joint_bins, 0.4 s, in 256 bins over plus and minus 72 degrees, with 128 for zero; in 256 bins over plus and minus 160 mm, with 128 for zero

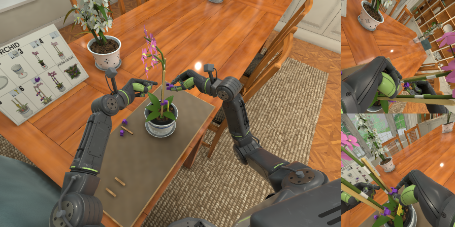R joints 35 25 2 117 32 -86 73, 570 -240 1027, 50 66 -56, 80 -61 -1, 2, tips 15 34 124, 16 56 125, 6 45 63, -10 43 56, -22 42 51. L joints 79 5 -69 55 111 -39 57, 606 -178 1043, -32 -93 -16, -90 25 34, 0, tips 21 -45 80, 17 -48 125, 6 -44 74, -10 -40 66, -22 -38 60. Torso joints 340. Base. Camera 175 143 1573, 43 -42 -80, -63 -77 7

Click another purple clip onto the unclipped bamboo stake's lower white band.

129 128 127 128 128 127 129 0 128 128 128 128 128 128 128 128 128 128 128 128 128 128 128 128 128 128 128 128 128 128 0 128 128 128 128 128 128 128 128 128 128 128 128 128 128 128 128 128 128 128
